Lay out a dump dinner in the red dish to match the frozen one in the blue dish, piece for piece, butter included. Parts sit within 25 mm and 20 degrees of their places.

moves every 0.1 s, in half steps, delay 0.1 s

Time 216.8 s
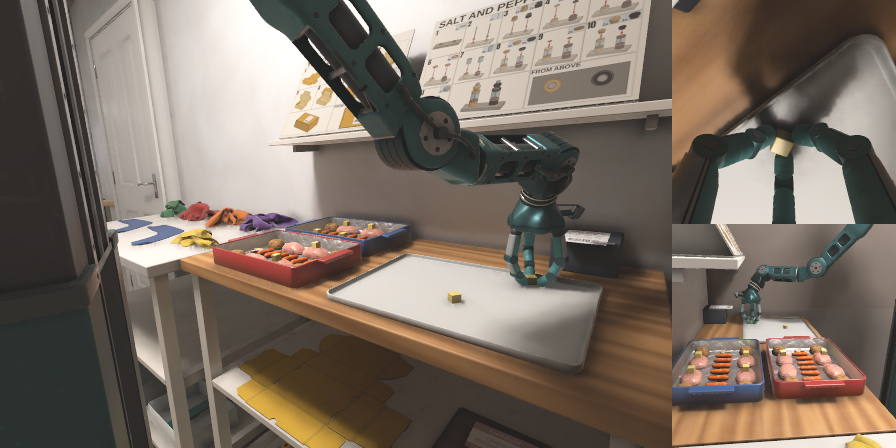C511 R593560410500600500467500406019t500482653i515509653m485509653e526492369

Rt500504498
hold
R500500500m505497498
R500496500
R500490500
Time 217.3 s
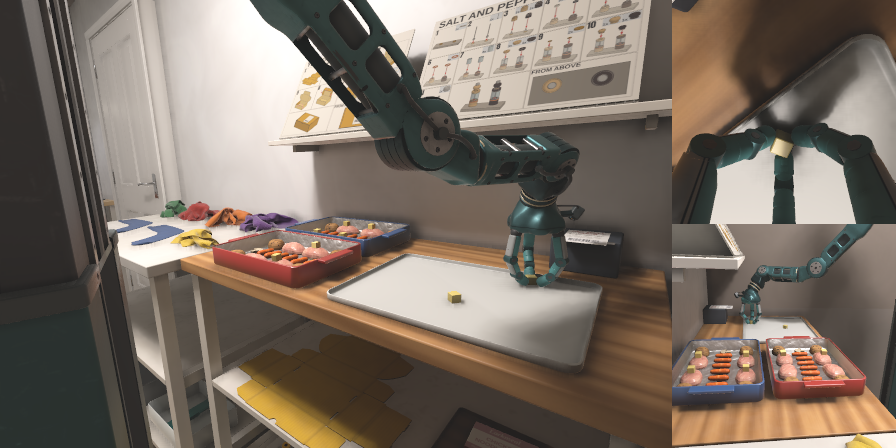C511 R592560410500600500467500406018t500482652i515508652m485508652e526492369

R500478500
R500466500
R500460500
R500460500
R500474500
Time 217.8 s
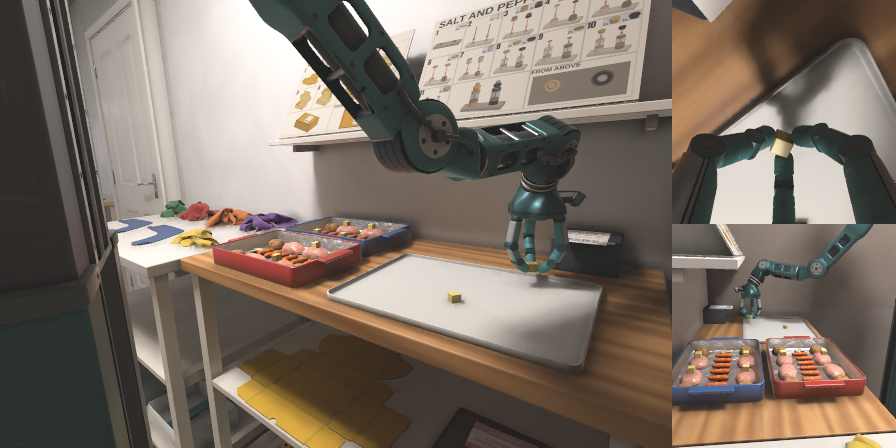C511 R592552410500600500467500406018t500482652i515508652m485508652e525493369

hold
hold
hold
R472494520500492500500
R438488541500482500500
R412484560502476499500
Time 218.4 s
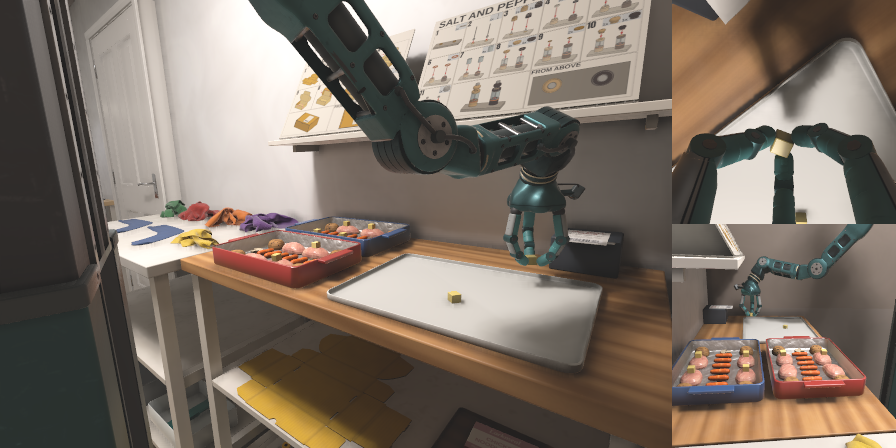C511 R590549412500600500469500405018t500482652i515509652m485508652e524494369

R399484569502474499500
R392484572500472500500
R392486572501474502500
R393486571501474502500
R395488569501474502500
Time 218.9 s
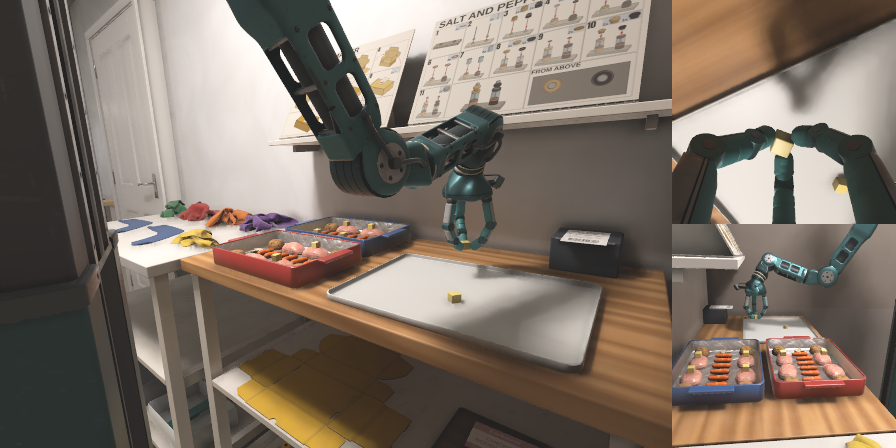C511 R561545432501600501495501400018t500482652i515508652m485508652e507502374

R393488571501474502500
R392488572501474502500
R392488572501474502500
R393490571502474503500
R393492571502476503500
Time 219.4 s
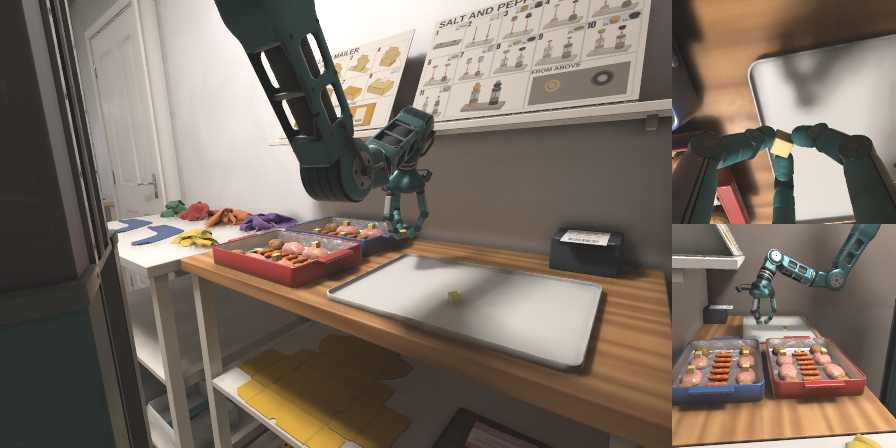C511 R534542449500600501517501402018t500482652i515508652m485508652e499503380

R392494572500476503500
R392496572500474503500
R390498570501474502500
R391502567500476500500
R392504569500476500500
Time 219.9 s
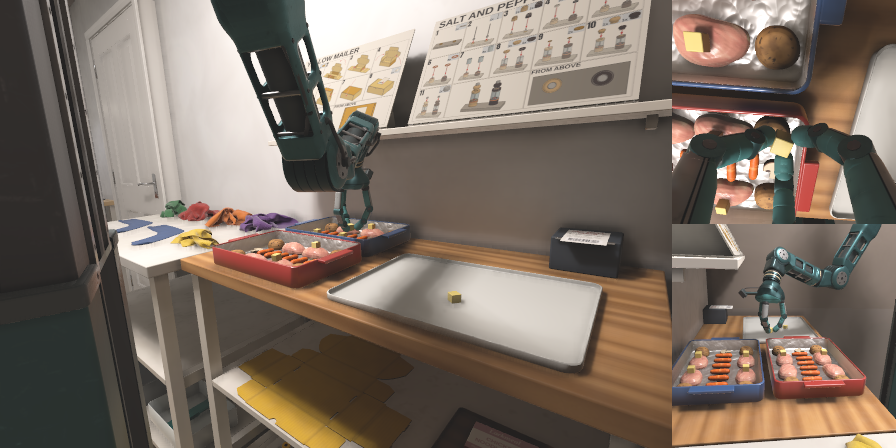C511 R505541468498600501540502408018t500482652i515508652m485508652e491499391

R392508569501476502500
R392510566500476500500
R402512559500478500500
R417516549502480499500
R443522533502486499500
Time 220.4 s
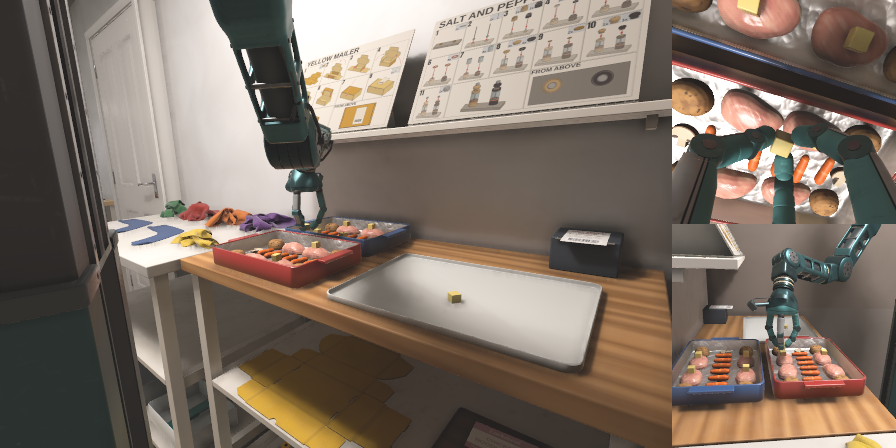C511 R476543486499600499559500420018t500482652i515508652m485508652e480489407

R469526519502492499500
R489528508
R497530502501498502500
R502524499
R503516500t500503499i497497498m504497498
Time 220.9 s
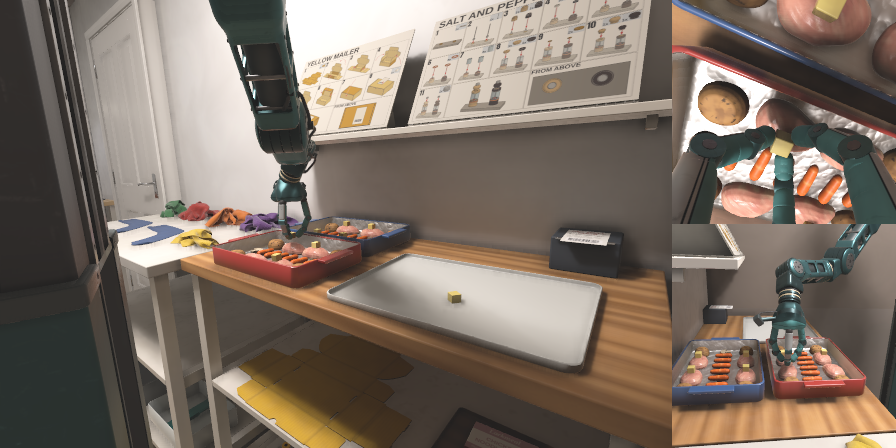C511 R467550491500600500565500424018t500482652i515508652m485508652e477483413

R500510500t500501500i499499500m501499500
Rt500499500i501500500m499500500
Rt500499500m499501500
Rt500498500i501501500m498501500
Rt500497500i502501500m498501500
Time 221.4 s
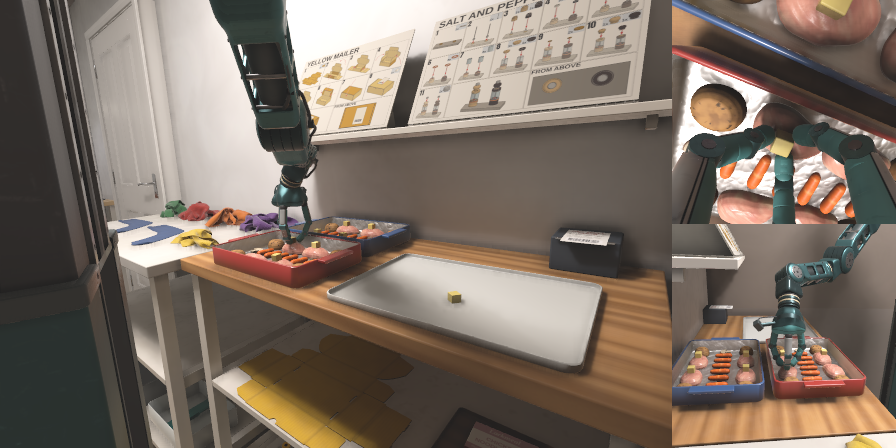C511 R467553491500600500566500424020t500481652i516509653m484509653e477482413

Rm498501500
Ri502501500m498501500
Ri502501500m498501500
hold
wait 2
R500472500t500499500
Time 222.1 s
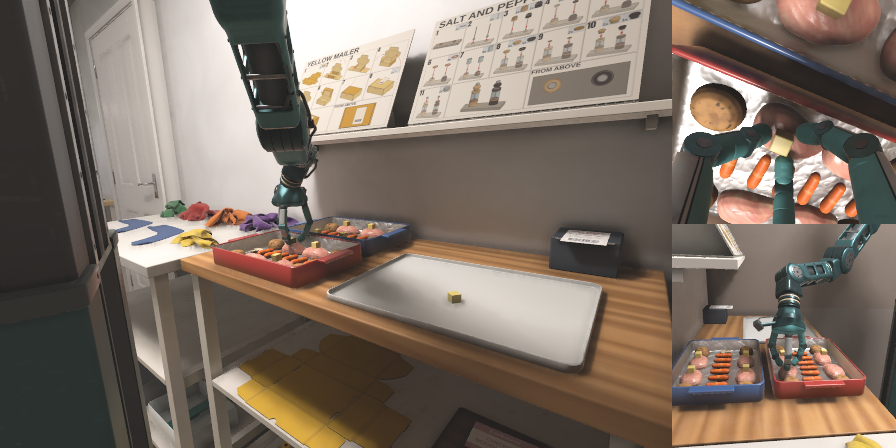C511 R467553491500600500566500424027t500478652i519511653m481511653e477482413

R503448498t500498500i501501500m499501500
R519452479501500502500
R539470455503502500500
R561480427504502502500
R579486407504502502500
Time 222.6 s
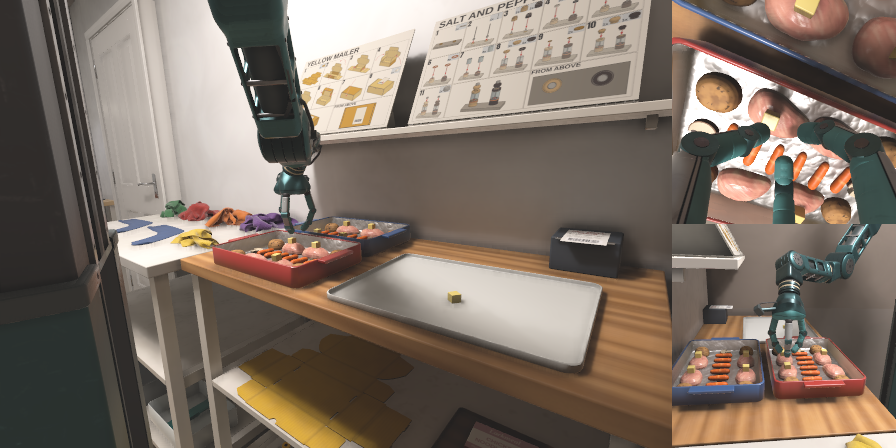C511 R471544487499600502565502424030t500476652i520512653m480512653e479489407

R588490396503504500500
R587494394500506500500
R588498396500506500500
R587502397500506500500
R588506396499508498500
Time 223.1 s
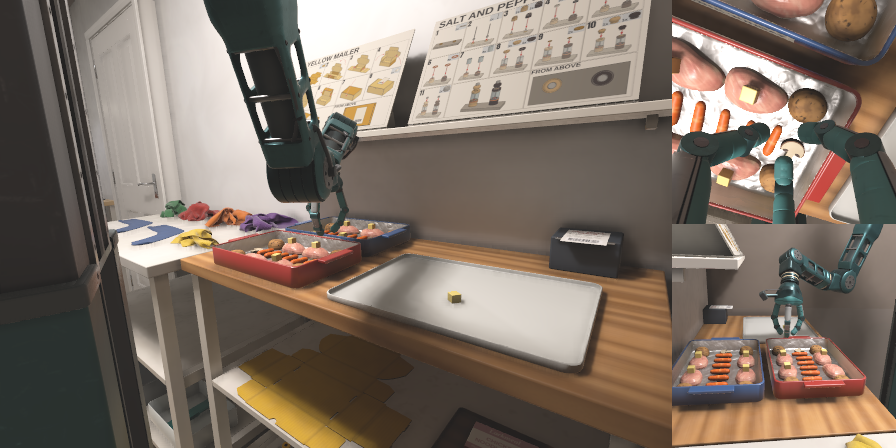C511 R493541461498600505562505422030t500476652i520512653m480512653e486504384

R588508396499508498500
R588510396497508500500
R588512396496510498500
R588516399496512498500
R588518399496512498500
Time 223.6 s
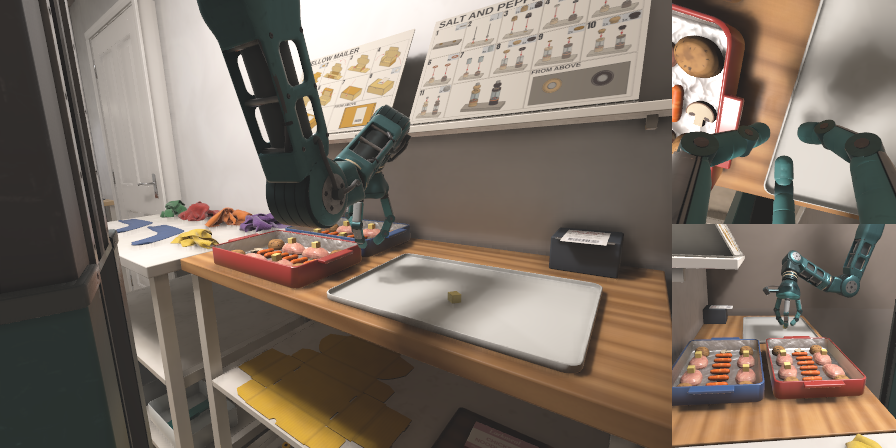C511 R519543430500600505555504416030t500476652i520512653m480512653e489510364

R587518397494512499500
R586518400494512499500
R581518406496512501500
R572518415496510501500
R558514432494508499500
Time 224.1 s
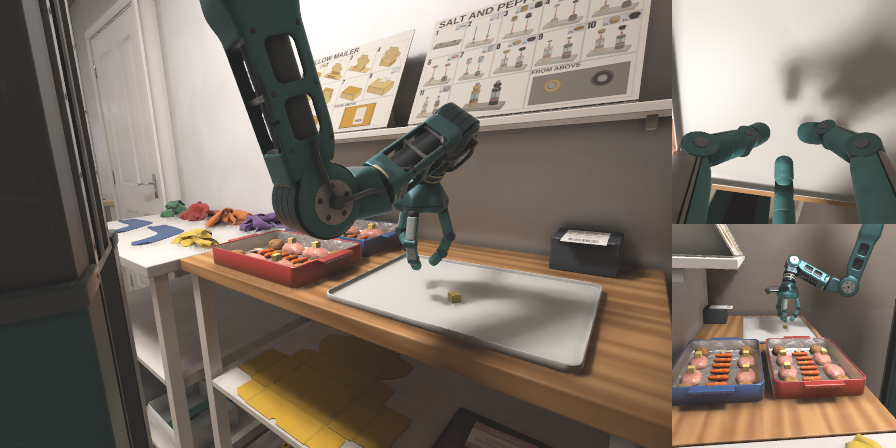C511 R539547406500600502546502411030t500476652i520512653m480512653e493510358

R543510453496506498500
R522506475497504500500
R507502493
hold
hold
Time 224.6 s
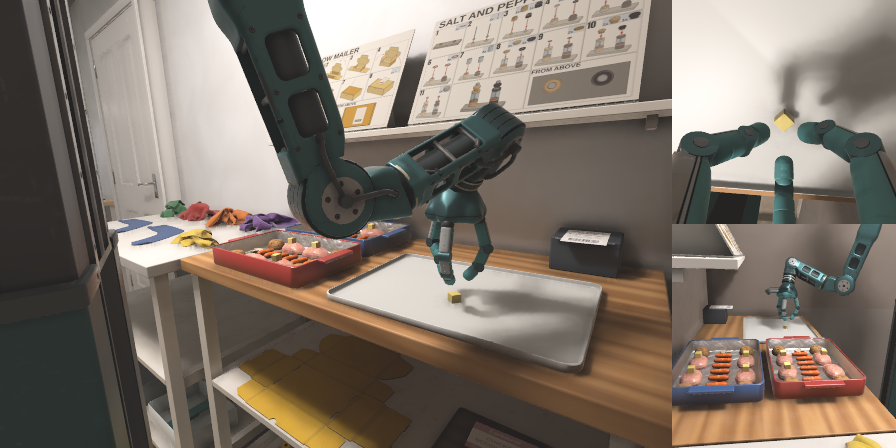C511 R549549394500600500541500409030t500476652i520512653m480512653e496509356

R504524502500502500500
R504548502500504500500
R501550502
R500538500
R500522500
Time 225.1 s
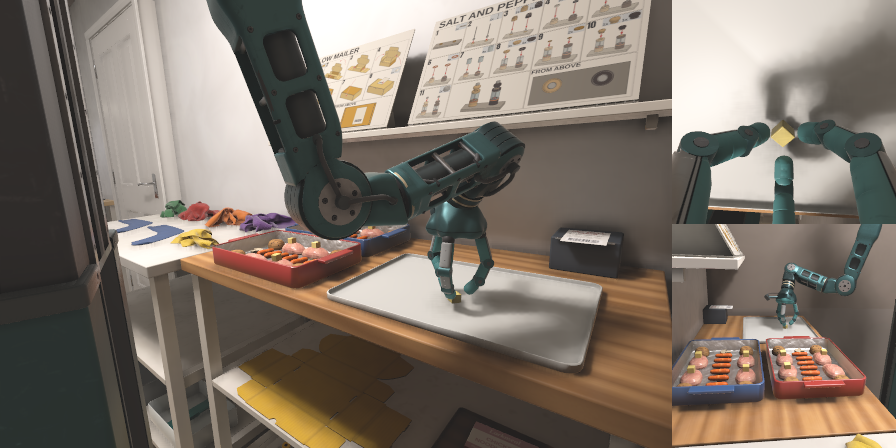C511 R549557395500600500540500408030t500476652i520512653m480512653e496510356

hold
hold
Rt500502500i497499500m503498500
Rt500505500i496497500m505497500
Ri495497500
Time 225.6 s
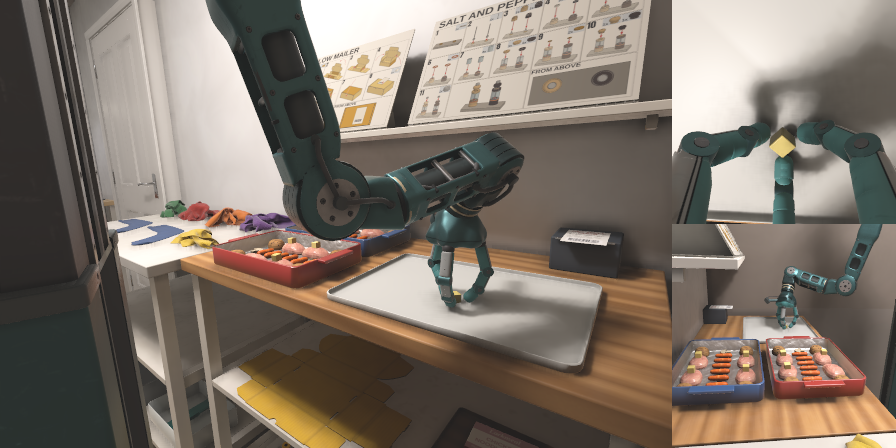C511 R549560395500600500540500408026t500478652i518511653m482510653e495510356

Rt500505500i495497500m505497500
Rt500505500i495497500m505497500
Rt500499500i498499500m501500500
Rt500503498i495497497m505497497
Rt500505497i494496496m507496496
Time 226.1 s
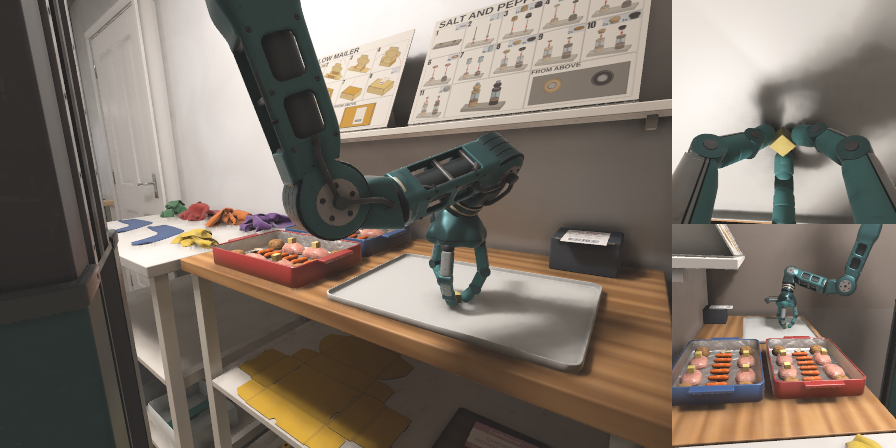C511 R549560395500600500540500408019t500481653i515509653m485509653e495510356

Ri495497497m506496497
Rt500503499i497498498m504497498
hold
R500496500
R500488500
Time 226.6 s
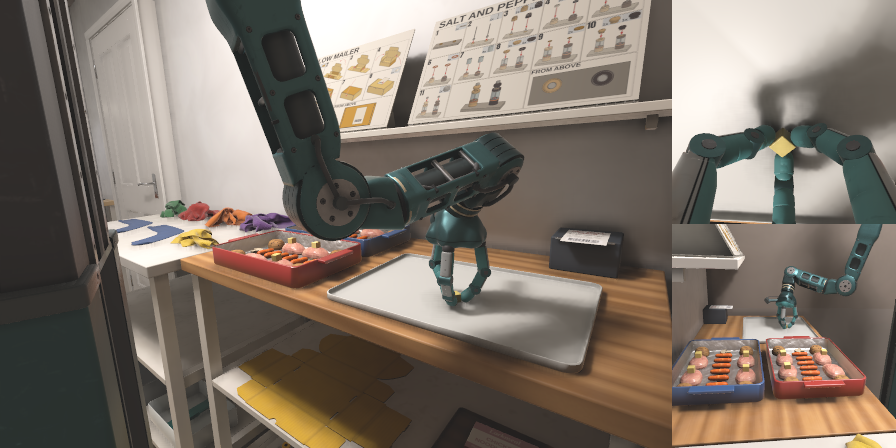C511 R549560395500600500540500408018t500482652i514508652m485508653e495510356

R500476500
R500468500
R500462500
R500460500
R500474500
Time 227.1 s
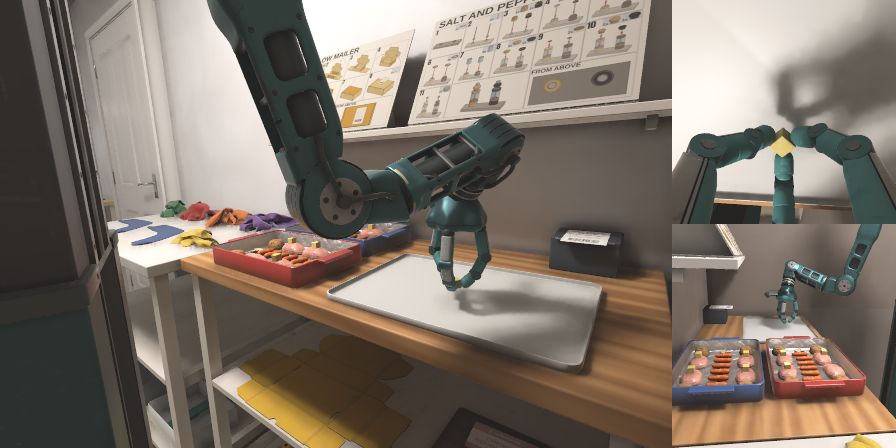C511 R549552395500600500540500408018t500482652i514508652m485508653e496510356

hold
hold
R474492518502494499500
R443486540502488496500
R417482556502482496500
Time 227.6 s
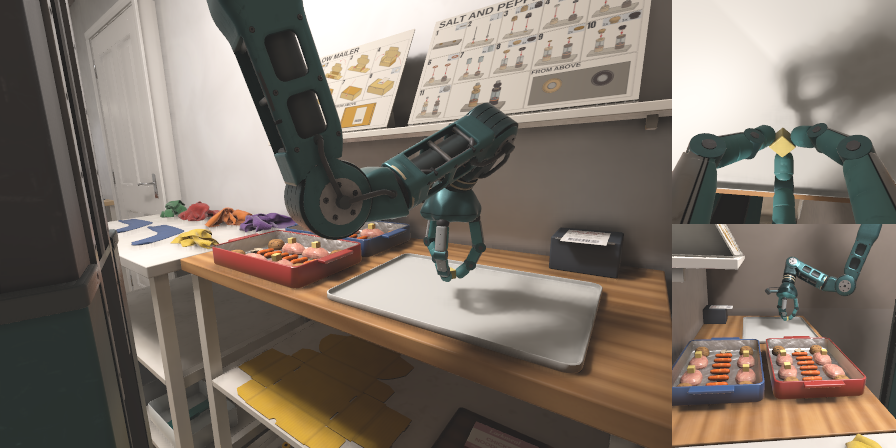C511 R546549397501600501543500410018t500482652i514508652m485508653e495510356

R404480565503480498500
R398482570502480499500
R396484568503478500500t500504499i497497499m504496498
R396484568503478500500t500504498i496497498m505496497
R396486568504480502500i496497498m505496497
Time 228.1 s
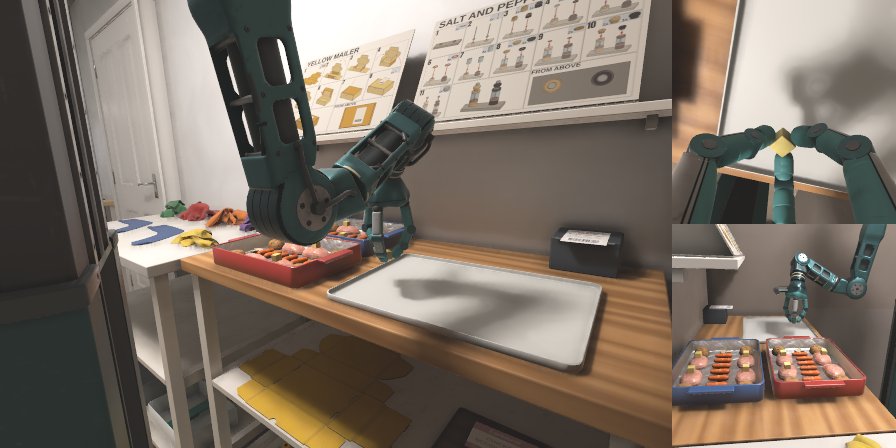C511 R519544415503600502559500419018t500482652i514508652m485508653e485512357

R396486571504480502500i495497498m505496497
R396488571504480502500i496497498m505496497
R396490571501480502500
R398494570501482502500
R396498571502482503500
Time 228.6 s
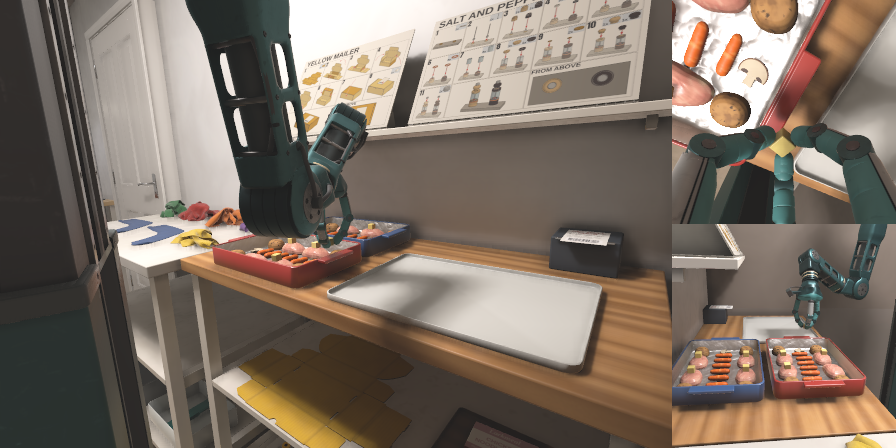C511 R491541434502600504573501432017t500482652i514508652m485508652e481511363

R395500569501482504500
R395502569500482503500
R396506571498482501500
R398510570498484501500
R401514568498484501500i496497498m505496498
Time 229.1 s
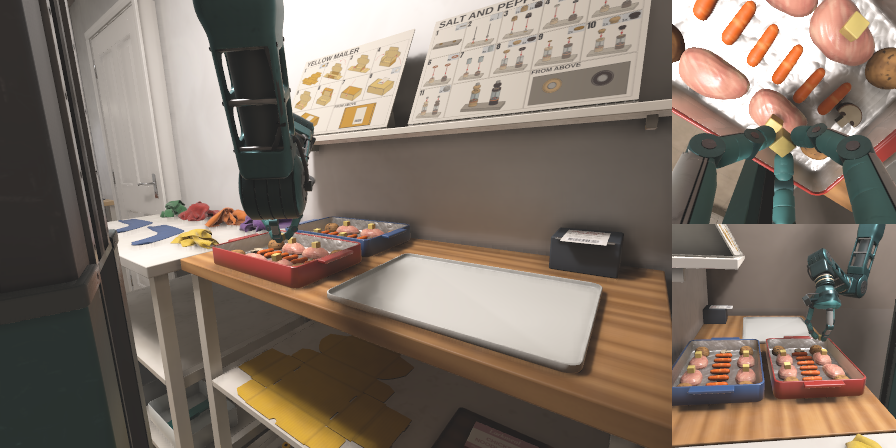C511 R462541453501600503584501445017t500482652i514508652m485508652e476507377

R411514558497486502500i496496498m505496498
R429514548497488502500i496496498m505496498
R454522532498492501500i496496498m505495497
R476528517500496500500i496497498m505495497
R492530506i496497498m505495497
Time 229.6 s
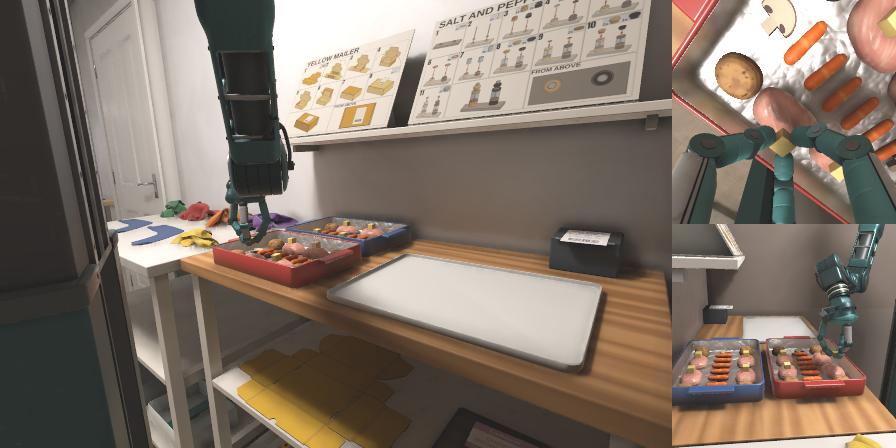C511 R443547465500600500589500454017t500482652i514508652m485508652e469500392

R500528503t500503499i497497499m504496498
R500522500i497497499m504496498
R500516500t500502500i498498499m503497499
Rt500501499i499499499m501499499
Rt500500499i500500499m500500499
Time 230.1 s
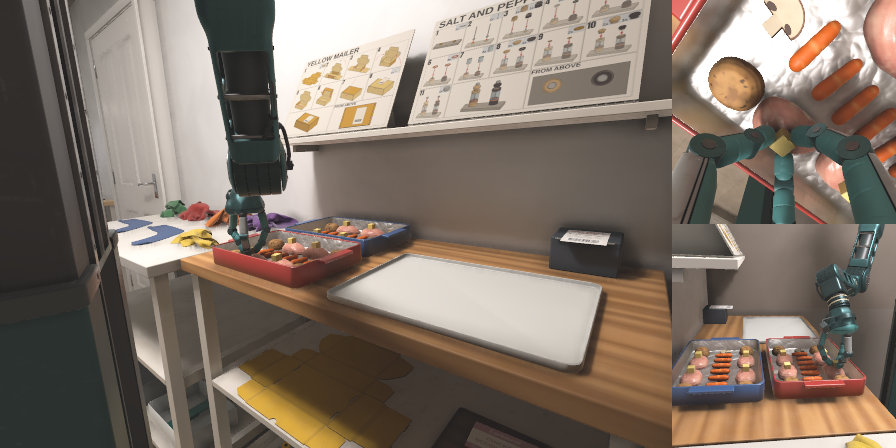C511 R442553465500600500589500454018t500482652i514508653m485509653e468500392

R502500499t500499500i501501500m499501500
Rt500498500i502501500m499501500
Rt500497500i502501500m498501500
Rt500498500
Ri502501500m498501500
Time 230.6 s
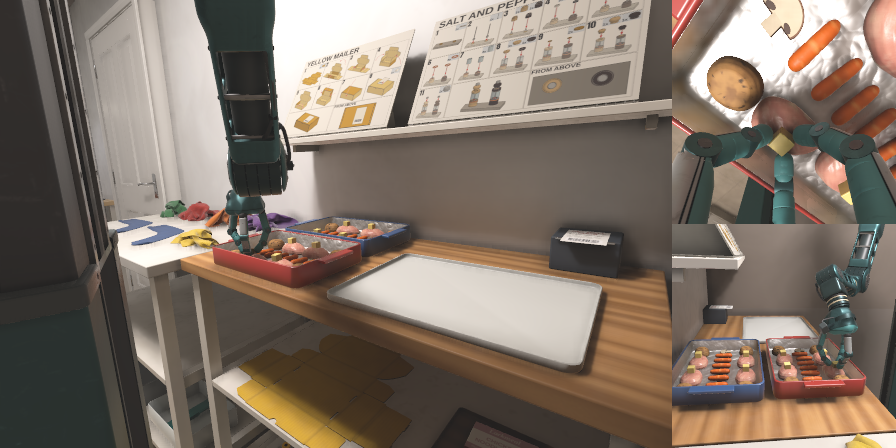C511 R443553465500600500589500454023t500479652i516509652m483510653e468500392

Ri502501500
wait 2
R500470500
R501444502500496500500t500497500i503502500m497502500
R510444510504482499500t500491500i508504500m492504500
R520456518508468497500t500486500i512507500m488507500
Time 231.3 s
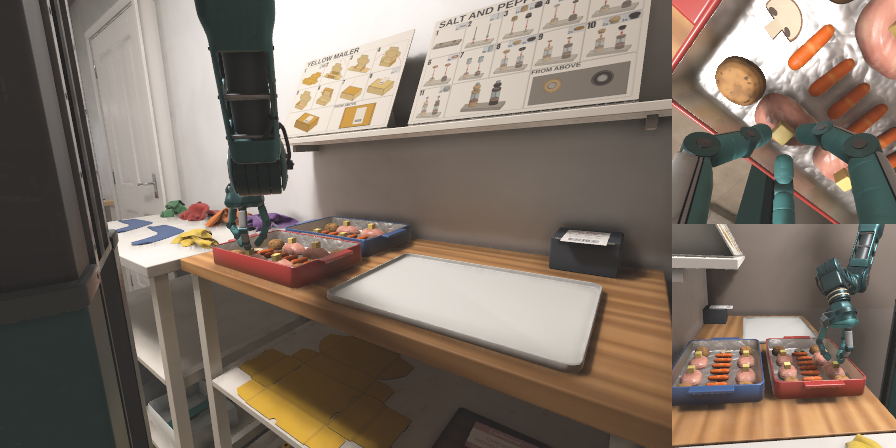C511 R443547465500600501589500455027t500478652i519511652m481511653e468500393

R530456528514456495500t500484500i515509500m485508500
R534454535517450496500t500483500i516509500m484509500
R538452537517446496500t500483500i516509500m484509500
R540450536517448496500t500487500i512507500m488507500
R538454532517454496500
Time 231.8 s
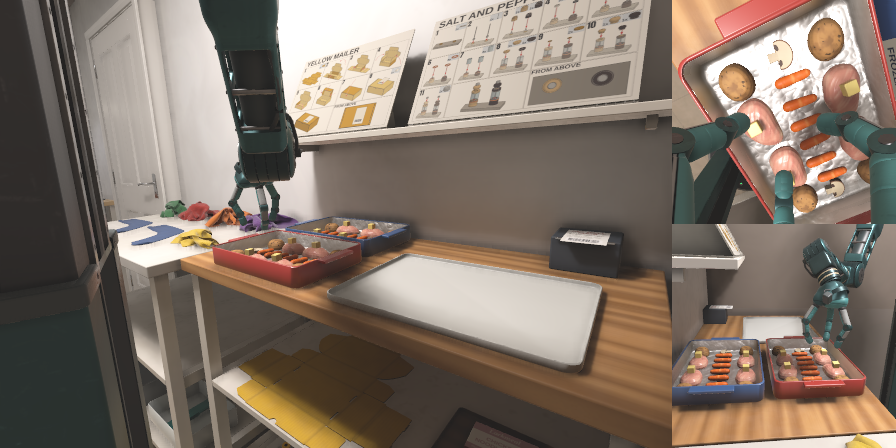C511 R450534473501599514600500495074t500454652i539522653m461522653e472494401

R532462529515460497500
R522472521510468497500
R515480514508478497500
R507490507
hold
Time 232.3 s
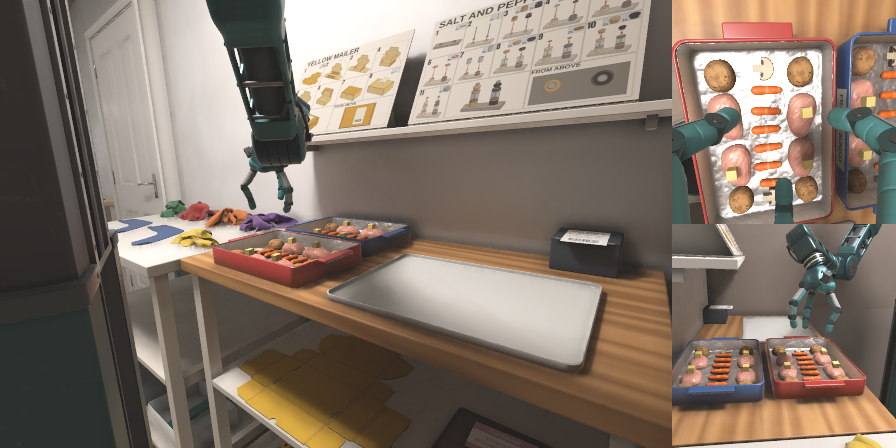C511 R458525480497597525596496528090t500447652i546527653m454526653e476488408

R500500500500500500500
hold
hold
hold
hold
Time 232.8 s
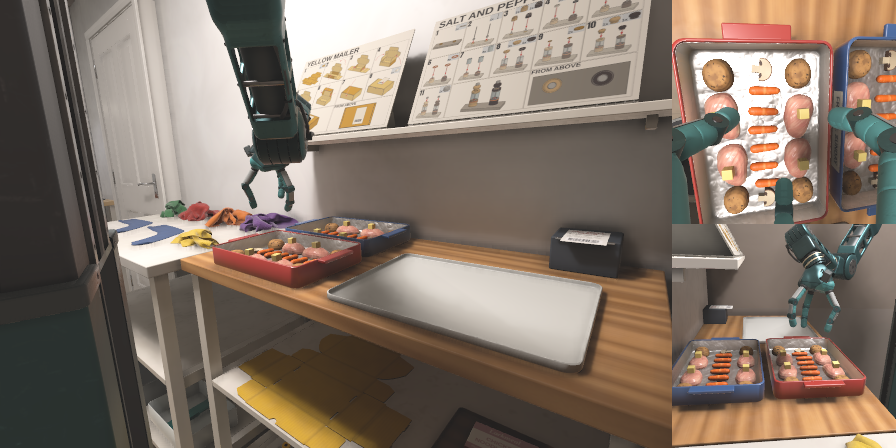C511 R458524481497597526596496529090t500447652i546527653m454526653e476488408

hold
hold
hold
hold
hold
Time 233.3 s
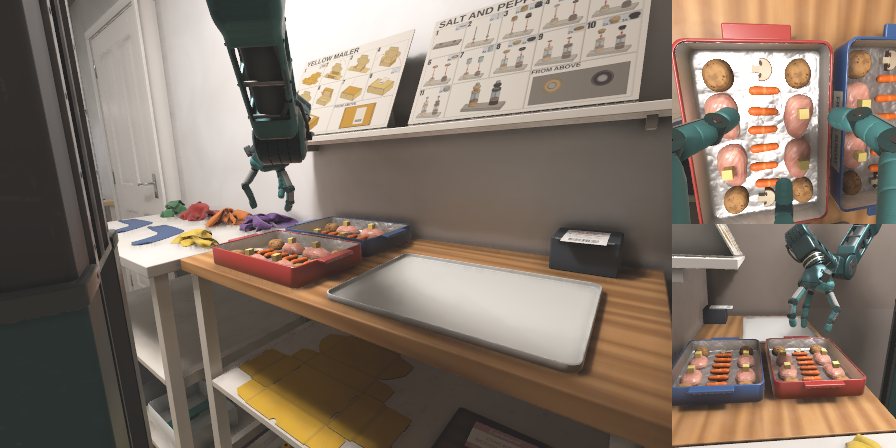C511 R458524481497597526596496529090t500447652i546527653m454526653e476488408

done
